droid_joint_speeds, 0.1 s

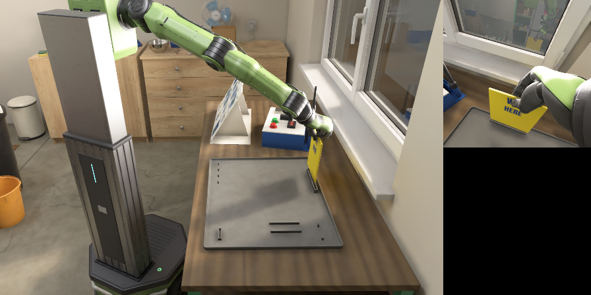R joints -43 72 32 31 132, 183 -798 203, 36 13 -92, 44 -90 4, 0, tips 15 40 123, 23 53 125, 6 53 125, -10 42 56. Torso joints 851. Base. Camera -999 -1030 825, 77 41 -49, 46 -89 -2

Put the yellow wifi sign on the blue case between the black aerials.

[0.04, -0.03, 0.00, -0.01, -0.04, 1.00, 0.000, 0.000, 0.000, 0.000, 0.000, 0.000, 0.000, 0.000, 0.000, 0.000, 0.000, 0.000, 0.014, 0.000, 0.000, 0.00]
